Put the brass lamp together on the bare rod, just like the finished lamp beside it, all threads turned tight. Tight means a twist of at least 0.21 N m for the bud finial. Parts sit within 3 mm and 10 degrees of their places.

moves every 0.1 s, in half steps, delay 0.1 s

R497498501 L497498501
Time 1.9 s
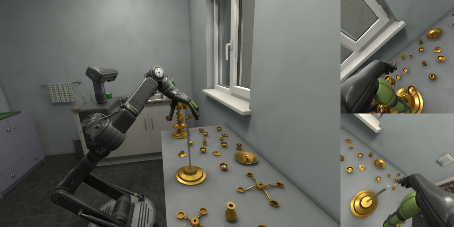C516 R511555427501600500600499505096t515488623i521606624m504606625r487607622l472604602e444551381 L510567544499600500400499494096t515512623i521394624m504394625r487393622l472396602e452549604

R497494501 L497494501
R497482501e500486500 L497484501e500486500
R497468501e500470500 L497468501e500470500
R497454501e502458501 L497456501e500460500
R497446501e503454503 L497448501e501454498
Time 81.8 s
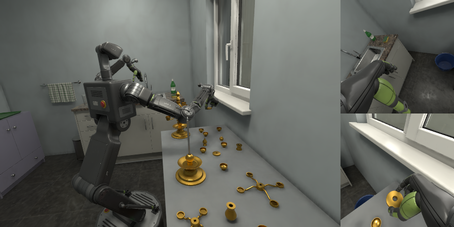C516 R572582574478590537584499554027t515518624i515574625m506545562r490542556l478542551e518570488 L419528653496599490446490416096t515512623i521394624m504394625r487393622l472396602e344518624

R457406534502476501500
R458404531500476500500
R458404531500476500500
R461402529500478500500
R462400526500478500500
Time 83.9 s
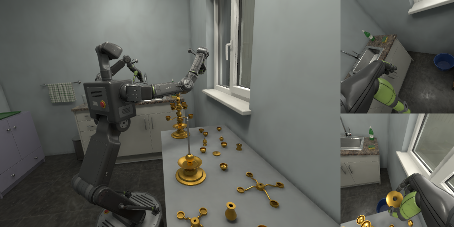C516 R550522586462590522550500587027t515518625i515574625m506545562r490542556l478542551e521532511 L421529650497599489445489417096t515512623i521394624m504394625r487393622l472396602e345518620

B459463482
B455459480
B453457480
B453457479
B454459480
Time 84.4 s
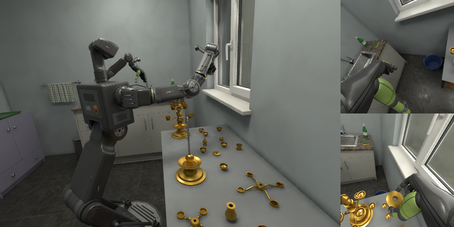C516 R559522543464590525556499583027t515518625i515574625m506545562r490542556l478542551e525532472 L434528616496599491440490421096t515512623i521394624m504394625r487393622l472396602e356517593

B457462481
Rt503514497r500501500 B463466483
B470472486
B478479490
B487488494
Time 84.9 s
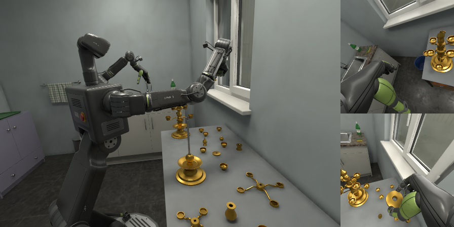C516 R564522502465590528561499579027t517518624i515574625m506545562r490543556l478542551e526531435 L445528583495599491434490425096t515512623i521394624m504394625r487393622l472396602e366518567

B495495498
B495493498
B488485494
Rt500514498 B479475489
B472466485
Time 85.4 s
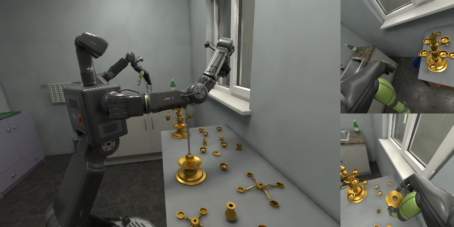C516 R565523496466590527562500578027t517518624i515574625m506545562r490543556l478542551e526531425 L448530579495599490433489426096t515512623i521394624m504394625r487393622l472396602e369518559

B466458482
B461453479
B459451478
B459451479
B460452479
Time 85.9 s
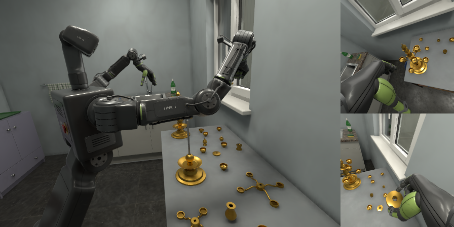C516 R572522451468590530568499573027t516518624i515574625m506545562r490543556l478542551e528532387 L461528542494599492428490431096t515512623i521394624m504394625r487393622l472396602e380517532

B463455480
B467460482
B473467486
B479475489
B487484493
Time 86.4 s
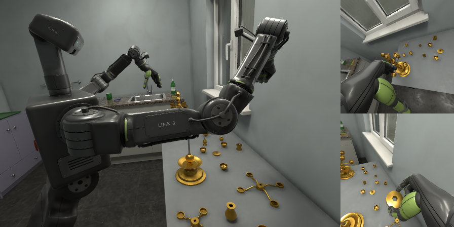C516 R576522406470590533573499568027t516518624i515574625m506545562r490543556l478542551e526531345 L471528505494599492423490437096t515512623i521394624m504394625r487393622l472396602e391518501

B495493497
hold
hold
hold
hold
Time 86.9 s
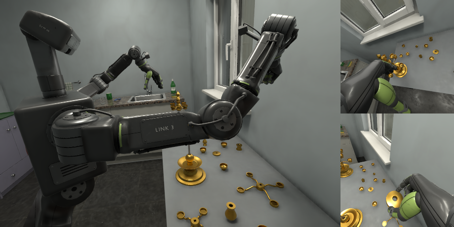C516 R576522404470590532574500568027t516518624i515574625m506545562r490543556l478542551e526531343 L472529504493599491423490437096t515512623i521394624m504394625r487393622l472396602e391518498

hold
hold
hold
hold
hold
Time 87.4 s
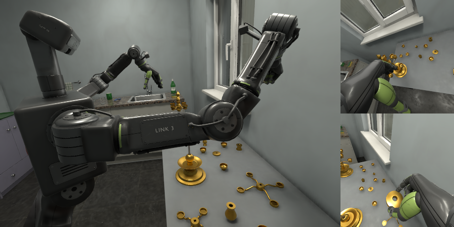C516 R576522402471590533574499568027t516518624i515574625m506545562r490543556l478542551e526532342 L472528502494599492423490437096t515512623i521394624m504394625r487393622l472396602e391517498

R480504508
R463510515
R448518525
R434524533
R423532542
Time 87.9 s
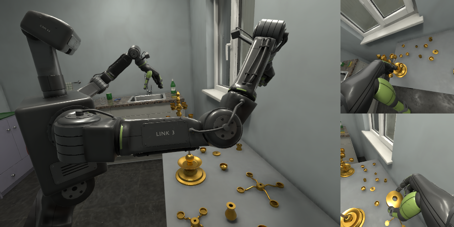C516 R570525406471590533574499568027t516518624i515574625m506545562r490543556l478542551e526538342 L472528503494599492423490437096t515512623i521394624m504394625r487393622l472396602e391518498

R415536548
R411538549
R409538548
R409536548
R411536549499500502500e491526508
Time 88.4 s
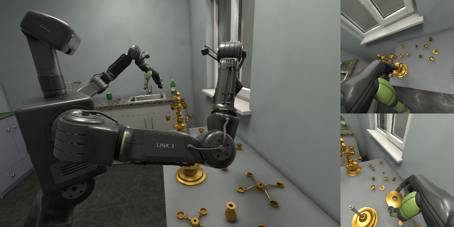C516 R547535419471590533574499567027t516518624i515574625m506545562r490543556l478542551e523553344 L472528503494599492423490437096t515512623i521394624m504394625r487393622l472396602e391518498

R411536547e493518508
R416534544
R424530538
R437522532
R455520523
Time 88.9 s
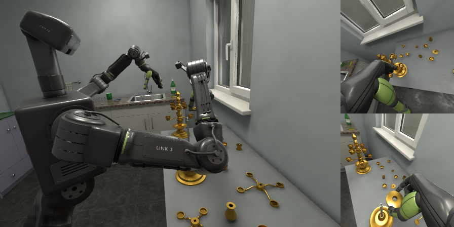C516 R525545432470590533574500567027t516518624i515574625m506545562r490543556l478542551e520560349 L472528503494599492423490437096t515512623i521394624m504394625r487393622l472396602e391518498

R470516515
R485508506
hold
hold
hold
hold
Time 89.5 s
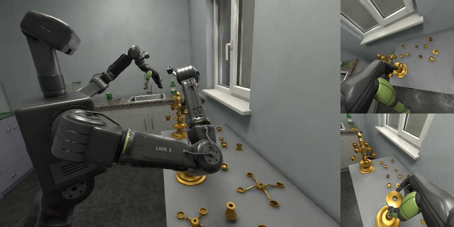C516 R517549436470590533574500567027t516518624i515574625m506545562r490543556l478542551e519563352 L472528503494599492423490437096t515512623i521394624m504394625r487393622l472396602e391518498

R499496496
R502496494
Rt500514498
hold
hold
R497508497501498496500
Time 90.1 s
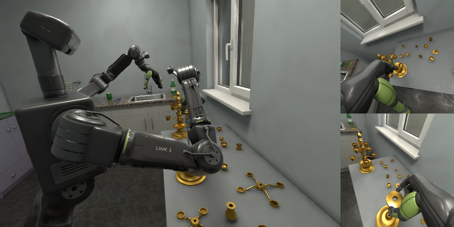C516 R518549436470590533574500567027t515517624i515574625m506545562r490543556l478542551e519563352 L472528503494599492423490437096t515512623i521394624m504394625r487393622l472396602e391518498

R495518496500498494500
R497522497
R499520496501500498500
R501520496
R499520497
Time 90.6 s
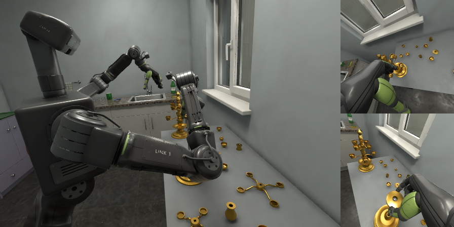C516 R518554436473591532573498568027t515517624i515574625m506545562r490543556l478542551e518566350 L472528503494599492423490437096t515512623i521394624m504394625r487393622l472396602e391518498

R499522497
R499522497
R499524497
R499528497
R499540497
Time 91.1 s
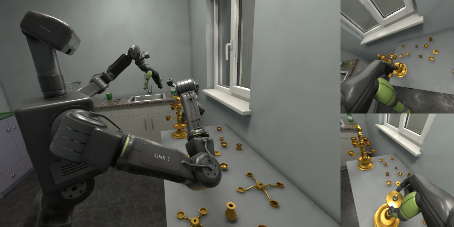C516 R518561436473591532573498568027t515517624i515574625m506545562r490543556l478542551e516570347 L472528503494599492423490437096t515512623i521394624m504394625r487393622l472396602e391518498

R499548497
R499558496
R499564496
R499570497
R499574497
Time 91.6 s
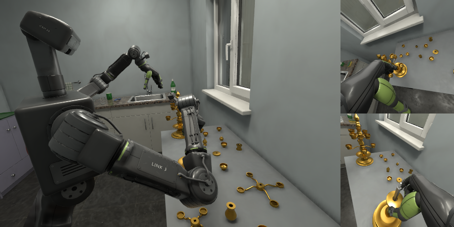C516 R518577436473591532573498568027t515518624i515574625m506545562r490543556l478542551e512578341 L472528503494599492423490437096t515512623i521394624m504394625r487393622l472396602e391518498

R499572497
R499566497t503514498
R499560497
R499552497
R499542497
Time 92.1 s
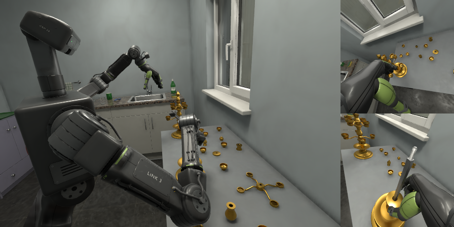C516 R518596436473591532573498568027t516518624i515574625m506545562r490543556l478542551e506586335 L472528503494599492423490437096t515512623i521394624m504394625r487393622l472396602e391518498

R499534497
R499526497
R499516497t500514498
R499506497
hold
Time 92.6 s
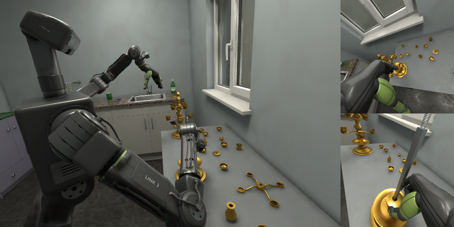C516 R518603436473591532573498568027t516517624i515574625m506545562r490543556l478542551e503589332 L472528503494599492423490437096t515512623i521394624m504394625r487393622l472396602e391518498

hold
Rt500507499i501493499
Rt501500500i500499500
Rt500498500i500502500
Rt500496500i500504500
Rt499490500i500511500m500499503r500499502l500499501
Rt499489500i500512500m500499507r500500504l501498505
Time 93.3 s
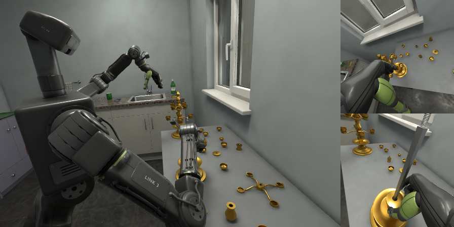C516 R518603436473591532573498568031t516515625i515577625m506545562r490543556l478542551e503589332 L472529503494599492423490437096t515512623i521394624m504394625r487393622l472396602e391518498

Rt499493500m500498507r500499505l500499504
Ri500503500m500500506r500499503l501498504
Rm500500505r500497504l501499504
Rl501499504
R502494494500502500500r500499503
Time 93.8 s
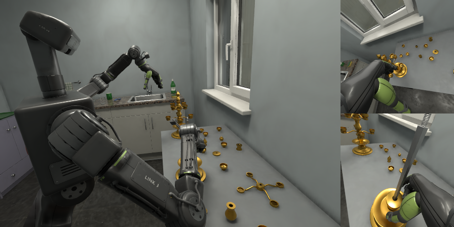C516 R518604436473591532573498568046t515505625i515589625m506543572r490541562l479539556e503589332 L472528503494599492423490437096t515512623i521394624m504394625r487393622l472396602e391518498

R510490489500506500500r500500502
R521486482500512500500l500500501
R531484476500518500500r500500501
R543488472500526500500m500500501
R555496467502530501500
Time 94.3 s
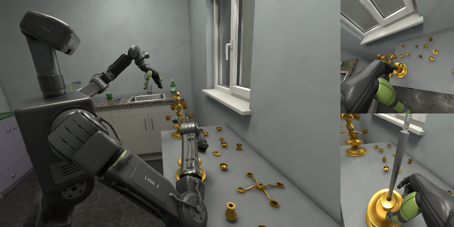C516 R523601433476591534579498562046t515505625i515588626m506543574r490540565l478539560e503589331 L472528503494599492423490437096t515512623i521394624m504394625r487393622l472396602e391518498

R564504464502534501500
R571512464500536500500
R574516465500538500500
R576518466500538500500e501498496
R577522464500538500500
